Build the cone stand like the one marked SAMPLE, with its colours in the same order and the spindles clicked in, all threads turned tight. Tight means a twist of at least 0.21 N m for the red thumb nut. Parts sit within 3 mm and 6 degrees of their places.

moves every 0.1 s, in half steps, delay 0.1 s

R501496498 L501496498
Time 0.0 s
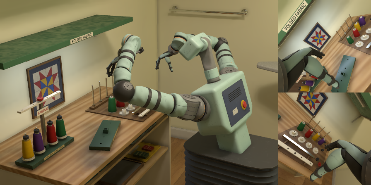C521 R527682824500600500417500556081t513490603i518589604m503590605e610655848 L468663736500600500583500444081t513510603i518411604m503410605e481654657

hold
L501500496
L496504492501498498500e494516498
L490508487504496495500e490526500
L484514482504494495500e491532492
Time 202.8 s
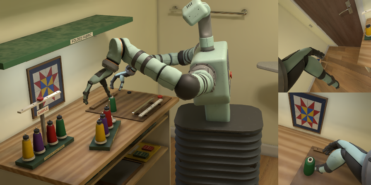C521 R457707818470587461421500561047t513510605i518569605m503569605e557674852 L459645614500600500582500557081t513510603i518411604m503410605e541629596

R482548478
R478558472
R480558471t500504500i500497500m500498500
R486544479t500507500i500495500m500495500
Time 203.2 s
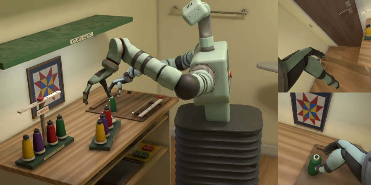C521 R453718813470587461421500561047t513510605i518569605m503569605e554680848 L459645614500600500582500557081t513510603i518411604m503410605e541629596

R493526487i500495500
R499512494t500505500i500495500m500495500
R501502498t500504500i500495500m500495500
Rt500499500i500498500m500495500
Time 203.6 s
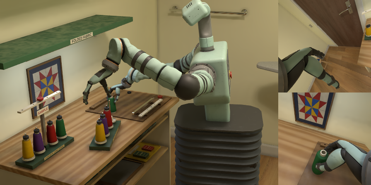C521 R451724811470587461421500561035t513516605i518563605m503563605e552685844 L459645614500600500582500557081t513510603i518411604m503410605e541629596

Ri500501500m500498500
Rt500506499i500497500m500500499
Rt500513498i500494499m500499500
R503492500t500508499i500496500m500499500
R504464495t500508499i500495499
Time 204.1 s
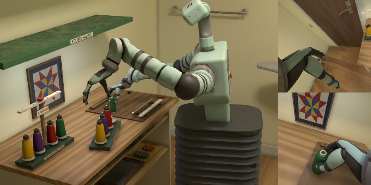C521 R451724811470587461421500561033t513516605i518562605m503562605e552685844 L459645614500600500582500557081t513510603i518411604m503410605e541629596

R503434487500498500500t501509498i500494499m500497499
R502418468500494500500i499493498e477464510
R502412450500492500500t501511498i499493499m500496499
R503410438500490500500t501512497i499492498
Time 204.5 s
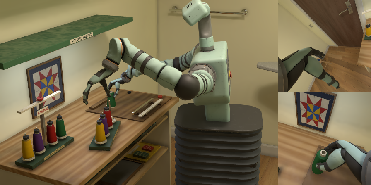C521 R451712807470587460420500560033t513517604i518562605m503562605e549681845 L459645614500600500582500557081t513510603i518411604m503410605e541629596

R504412437500490500500t501514497i500491498
R504418431498490499500t501513497
R505428424498488499500
R505442414499480502500
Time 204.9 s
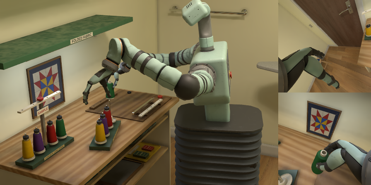C521 R452694793473587458416500554032t513517604i518562605m503562605e540674844 L459645614500600500582500557081t513510603i518411604m503410605e541629596

R504456408499474502500
R505470411500474500500
R504484418500476500500
R504492441500482500500
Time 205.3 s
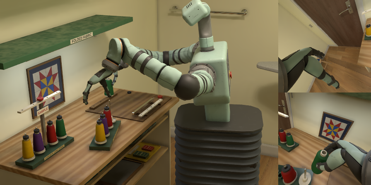C521 R452684773481587455408500539032t513517604i518562605m503562605e530671837 L459645613500600500582500557081t513510603i518411604m503410605e541629596

R503494467500488500500
R504496485
R503498497497498500500
hold
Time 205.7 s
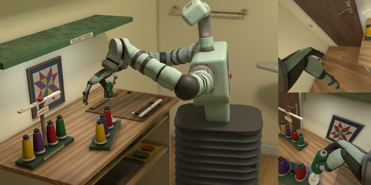C521 R453684763485587453405500530032t513517604i518562605m503562605e525671833 L459645613500600500582500557081t513510603i518411604m503410605e541629596

R503496503
hold
hold
hold
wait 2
